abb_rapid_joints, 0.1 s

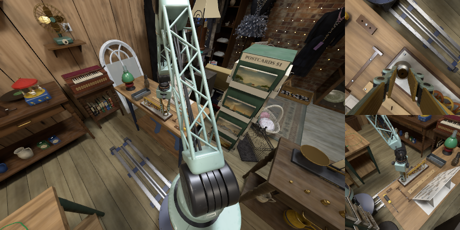R joints 34 45 112 0 23 -158, 621 -400 868, 0 0 -100, 83 55 0, 31. Torso joints 165. Base. Camera 35 149 1598, 48 -53 -70, -74 -67 0
MoveAbsJ [34.1,44.8,112.4,0.0,22.7,-157.7], vmax, fine, tool0;
g_MoveTo 31.0;
Set_torso [165.1];
Set_base [0.0,0.0,0.0];

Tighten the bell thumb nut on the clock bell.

MoveAbsJ [34.1,44.8,112.4,0.0,22.7,-157.6], vmax, fine, tool0;
g_MoveTo 0.2;
Set_base [0.2,0.0,0.0];
